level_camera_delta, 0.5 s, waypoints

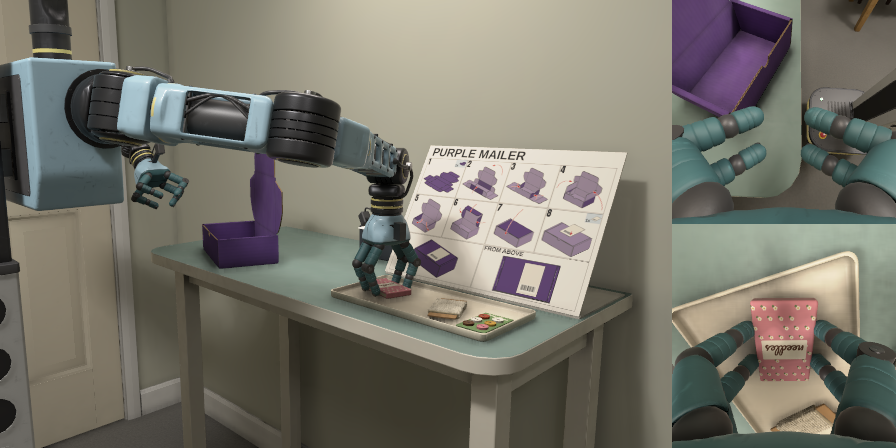R 92 305 1089, 0 100 0, 88 0 47, 49, tips 19 -32 131, 19 33 131, -19 33 131, -19 -33 131. L -407 204 1450, 53 67 -52, -69 0 -72, 30, tips 19 23 109, 19 -23 109, -19 -23 109, -19 23 109. Base. Camera 1126, 0 17 98, 100 0 0

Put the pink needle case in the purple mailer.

R486415506499495500485t500512497i500479495m500481496r500519496 L500500500500500500501t500500500i500500500m500500500r500500500 B500500500
